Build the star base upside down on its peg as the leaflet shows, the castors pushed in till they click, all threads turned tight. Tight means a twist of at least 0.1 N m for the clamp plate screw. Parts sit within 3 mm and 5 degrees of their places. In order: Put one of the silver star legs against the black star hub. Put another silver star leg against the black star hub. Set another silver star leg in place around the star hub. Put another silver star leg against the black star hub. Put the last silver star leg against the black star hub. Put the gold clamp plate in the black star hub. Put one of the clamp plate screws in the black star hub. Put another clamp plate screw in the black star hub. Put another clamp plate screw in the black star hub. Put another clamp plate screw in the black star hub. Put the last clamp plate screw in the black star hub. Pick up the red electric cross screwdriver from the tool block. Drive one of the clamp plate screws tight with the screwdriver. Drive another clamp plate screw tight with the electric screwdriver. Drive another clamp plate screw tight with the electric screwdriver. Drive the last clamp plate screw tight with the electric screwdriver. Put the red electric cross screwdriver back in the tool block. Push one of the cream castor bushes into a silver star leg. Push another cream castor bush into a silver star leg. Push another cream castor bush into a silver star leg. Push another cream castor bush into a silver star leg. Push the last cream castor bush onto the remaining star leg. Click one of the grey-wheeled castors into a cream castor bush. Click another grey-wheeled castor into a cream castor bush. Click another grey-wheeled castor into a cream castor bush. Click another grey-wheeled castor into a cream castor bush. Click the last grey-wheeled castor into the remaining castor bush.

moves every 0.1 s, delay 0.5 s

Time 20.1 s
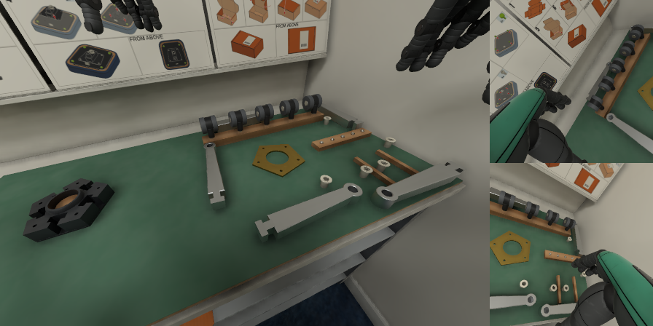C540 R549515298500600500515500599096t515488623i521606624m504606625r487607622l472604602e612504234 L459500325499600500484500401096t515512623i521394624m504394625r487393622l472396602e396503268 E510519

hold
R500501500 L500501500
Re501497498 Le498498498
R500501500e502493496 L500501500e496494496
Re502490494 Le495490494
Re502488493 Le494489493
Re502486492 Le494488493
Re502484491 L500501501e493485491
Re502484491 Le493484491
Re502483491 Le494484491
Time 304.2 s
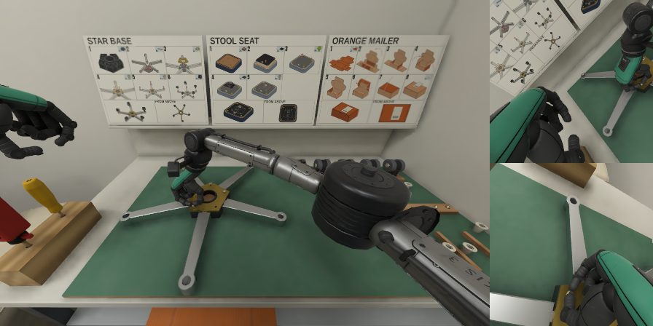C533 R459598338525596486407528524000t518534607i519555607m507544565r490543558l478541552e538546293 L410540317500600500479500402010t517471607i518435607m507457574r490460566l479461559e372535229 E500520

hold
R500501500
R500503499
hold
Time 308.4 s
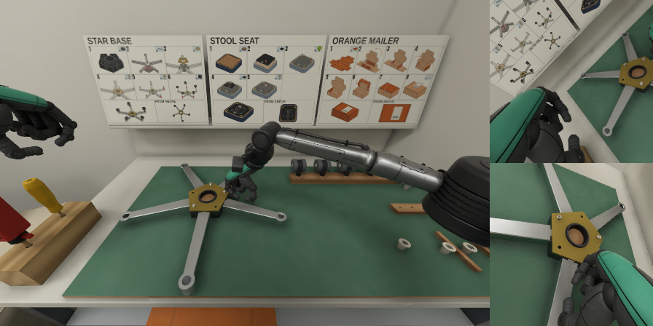C533 R500593340519597484419524553010t518529607i517565608m507543574r490540566l478539559e582543289 L410540317500600500479500402010t517471607i518435607m507457574r490460566l479461559e372535229 E500520

R554501501502511500500
R553501501502511500500
R553501501502512500500
R554501501502512500500e520497471
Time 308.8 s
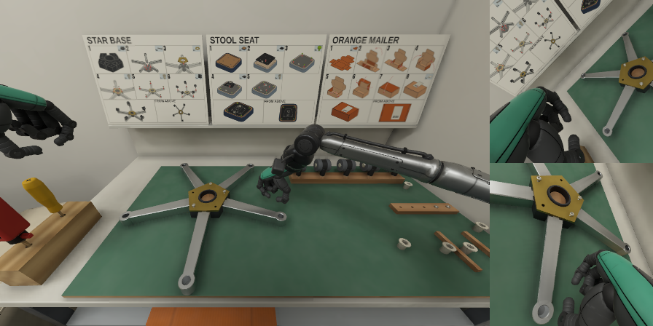C533 R524594340515598484430522567010t518529607i517565608m507543574r490540566l478539559e600543279 L410540317500600500479500402010t517471607i518435607m507457574r490460566l479461559e372535229 E500520

R554501501501511501500e517496473
R554501501502511501500e514498475
R554502501502512500500
R554501501502512500500
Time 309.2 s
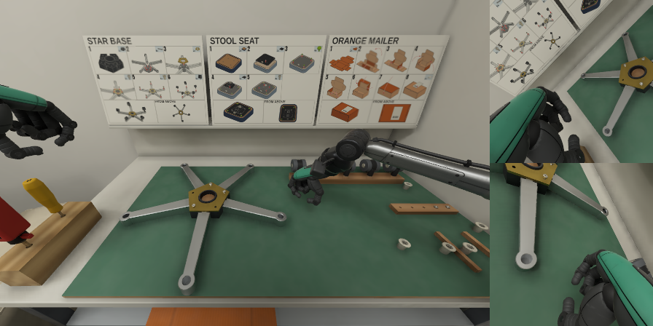C533 R547595341512598485442519579010t518529607i517565608m507543574r490540566l478539559e613544267 L410540317500600500479500402010t517471607i518435607m507457574r490460566l479461559e372535229 E500520

R554501501502511500500
R553501501502511500500
R554502501502512500500
R554502501502512500500
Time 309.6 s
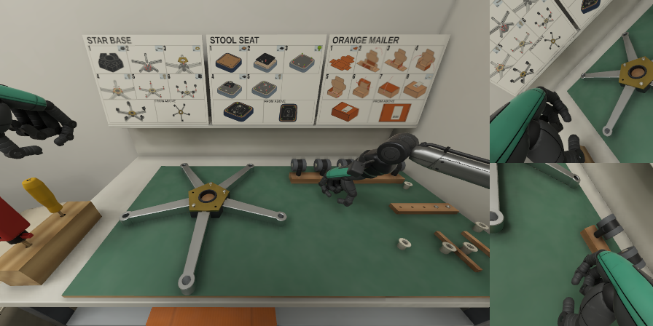C533 R570595342508599486456516588010t518529607i517565608m507543574r490540566l478539559e620543254 L410540317500600500479500402010t517471607i518435607m507457574r490460566l479461559e372535229 E500520

R554501501502512500500
R553501500502511500500
R553501500502511500500
R553501501502512500500
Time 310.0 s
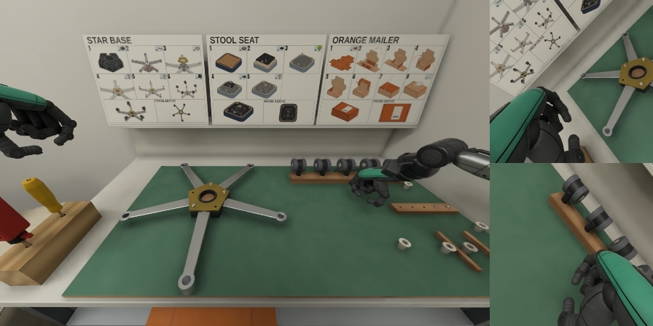C533 R593596343505599488472513595010t518529607i517565608m507543574r490540566l478539559e624543245 L410539317500600500479500402010t517471607i518435607m507457574r490460566l479461559e372535229 E500520

R553502501502512500500
R552502501503511500500e500498504
R548503500503510500500
R542505500502509500500
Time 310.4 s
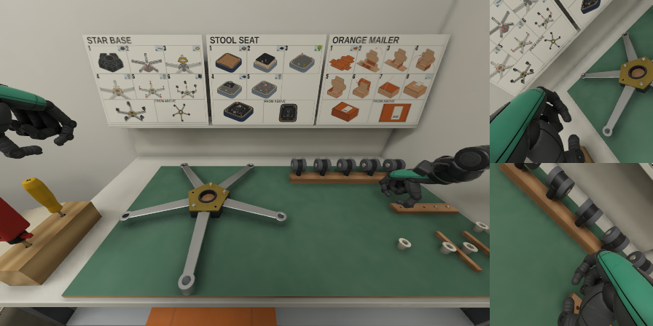C533 R617596343502599490489510599010t518529607i517565608m507543574r490540566l478539559e626543240 L410539317500600500479500402010t517471607i518435607m507457574r490460566l479461559e372535229 E500520

R530511500501507500500
R518514500501504499500
R508510500
hold
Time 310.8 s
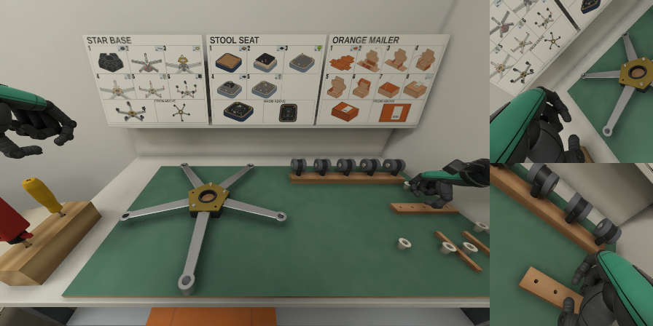C533 R640598344499600493506507600010t518529607i517565608m507543574r490540566l478539559e626543240 L410539317500600500479500402010t517471607i518435607m507457574r490460566l479461559e372535229 E500520

R500500500
hold
hold
R497504499
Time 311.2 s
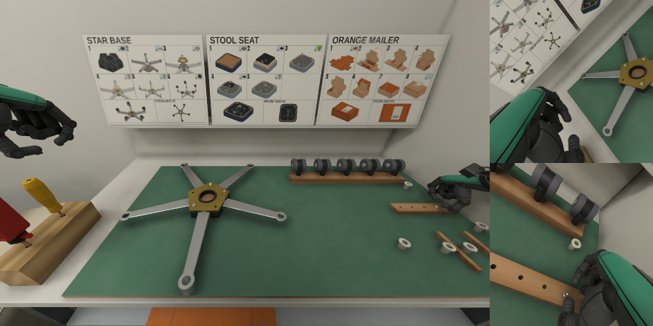C533 R653602344499600495516505598010t518529607i517565608m507543574r490540566l478539559e625544243 L410539317500600500479500402010t517471607i518435607m507457574r490460566l479461559e372535229 E500520

R495507498
R497508499
R499507500
hold
hold
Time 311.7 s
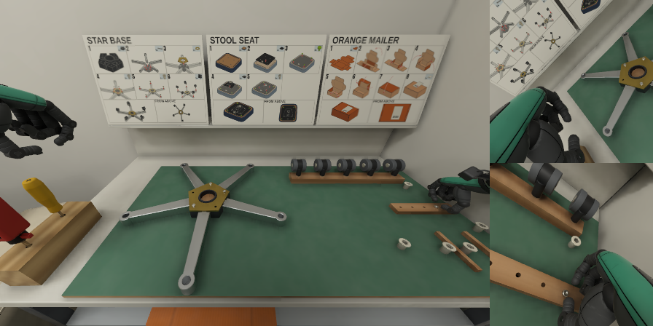C533 R654603344499600495517505598010t518529607i517565608m507543574r490540566l478539559e625544243 L410539317500600500479500402010t517471607i518435607m507457574r490460566l479461559e372535229 E500520

R500501500i500501502
R500500500
R500501501
R500504501
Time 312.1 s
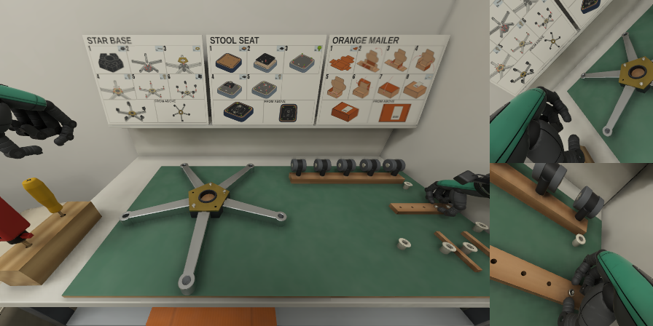C533 R653605344499600496517504598010t518529607i518565607m507543574r490540566l478539559e625545243 L410539317500600500479500402010t517471607i518435607m507457574r490460566l479461559e372535229 E500520

Ri499502502
hold
hold
Rt500505500i500497502
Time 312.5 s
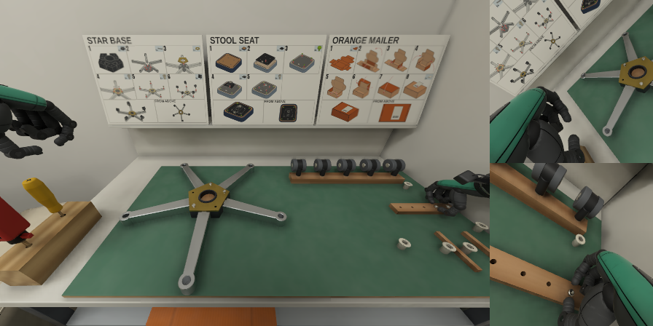C533 R653605344499600496517504598010t518529606i518564607m507543574r490540566l478539559e625545243 L410540317500600500479500402010t517471607i518435607m507457574r490460566l479461559e372535229 E500520

Ri500496501
hold
Rt500503500i501496501
Ri501496501
Rt500498500i500496501
Rt500497500i500496501
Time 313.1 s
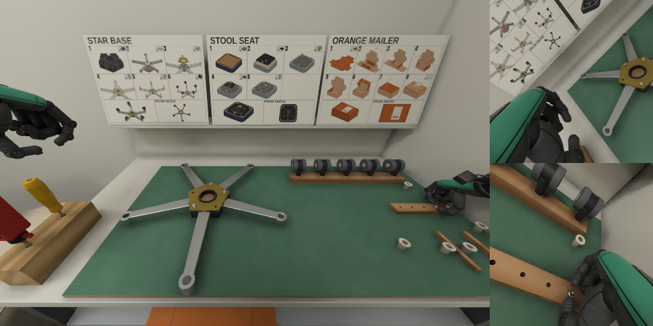C533 R653605345499600496517504598009t518529607i518563607m507543574r490540566l478539559e625545243 L410540317500600500479500402010t517471607i518435607m507457574r490460566l479461559e372535230 E500520

Ri500496501
R500504498t500498500i501496501
Ri501496501
Rt500503499i500499500
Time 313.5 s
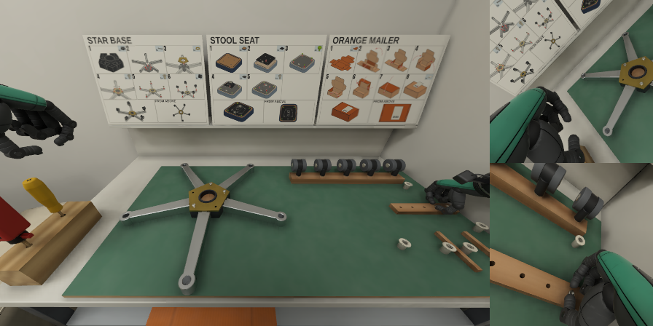C533 R653605345499600496517504598002t518534607i519558607m507543574r490540566l478539559e625545243 L410540317500600500479500402010t517471607i518435607m507457574r490460566l479461559e372535229 E500520

Rt500506498i500498498m500500497r500500497l501500498
hold
Rt500504498m500500497r500500497l501501497
Rm500500497r500500497
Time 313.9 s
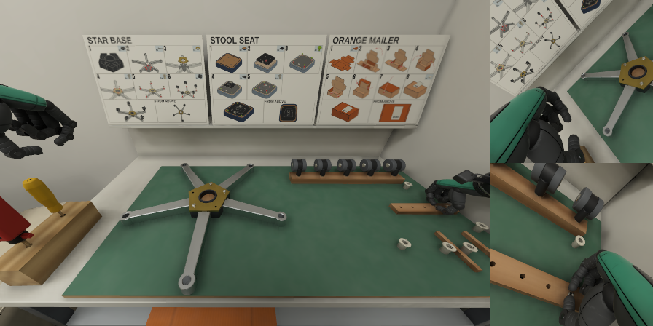C533 R653605345499600496517504598002t518531607i519553607m507543574r490540566l478539559e625545243 L410540317500600500479500402010t517471607i518435607m507457574r490460566l479461559e372535229 E500520

Rt501502499m500500497r500500497l500500498
Rm500500497r500500497l500500498
Rm500500497r500500497l500500498
hold
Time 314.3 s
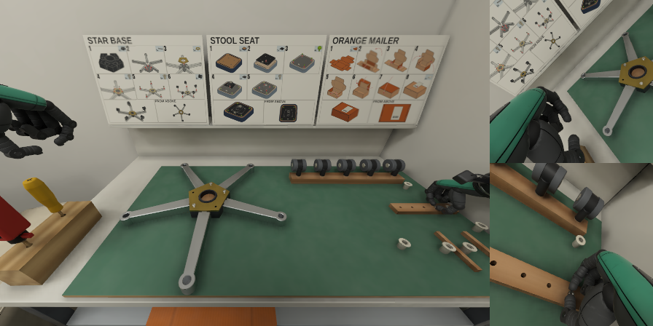C533 R653605345499600496517504599001t517534606i519555607m507543571r490540564l479539558e625545244 L410540317500600500479500402010t517471607i518435607m507457574r490460566l479461559e372535230 E500520

Rm500500497r500501498l500501498
hold
hold
Rt500502499m500501499r499501499
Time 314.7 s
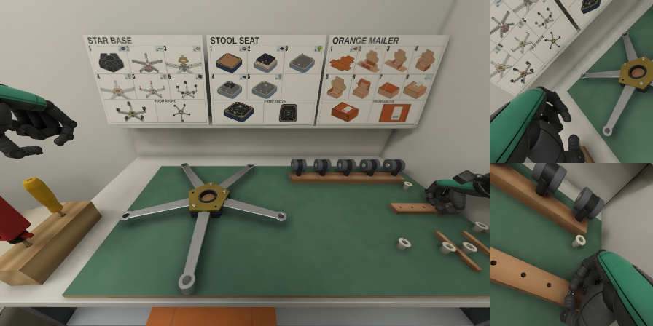C533 R653605345499600496517504599000t518534606i519555607m507544568r490540560l479540555e625545243 L410540317500600500479500402010t517471607i518435607m507457574r490460566l479461559e372535230 E500520

hold
R500502500
R500499500
R500495500
R500491499
R500488499t500502498i501496498r500501500
R500485500
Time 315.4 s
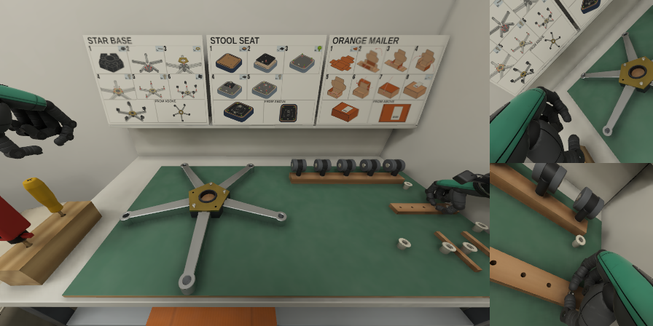C533 R653605345499600496517504598001t518534606i519555607m507544564r490542558l478541553e625545243 L410540317500600500479500402010t517471607i518435607m507457574r490460566l479461559e372535230 E500520

R500487501
R500494500
hold
hold
